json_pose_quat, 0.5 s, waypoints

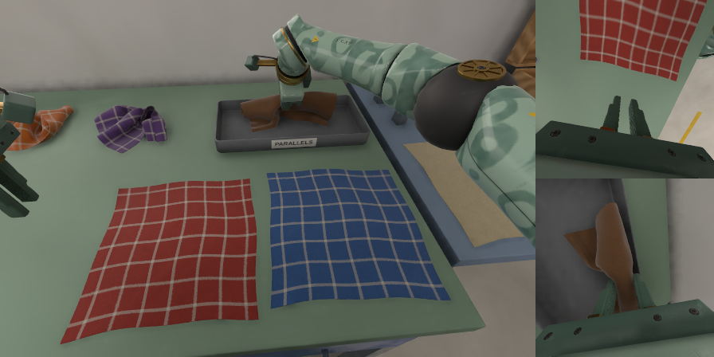R 773 -105 931, 54 -1 -84, 84 0 54, 30. L 424 317 1000, 0 0 -100, -100 0 0, 16. Base. Head -5 48. Camera 183 -7 1283, 67 -6 -74, -9 -100 0
{"right": {"position": [0.773, -0.105, 0.931], "rotation": [0.206, 0.678, 0.678, 0.195], "gripper": 0.030}, "left": {"position": [0.424, 0.317, 1.000], "rotation": [0.000, 0.707, -0.707, 0.002], "gripper": 0.016}, "base": [0.000, 0.000, 0.000], "head": [-0.088, 0.838]}

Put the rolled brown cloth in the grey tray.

{"right": {"position": [0.757, -0.105, 0.907], "rotation": [0.186, 0.684, 0.683, 0.178], "gripper": 0.000}, "left": {"position": [0.423, 0.317, 1.000], "rotation": [0.000, 0.707, -0.708, 0.002]}}
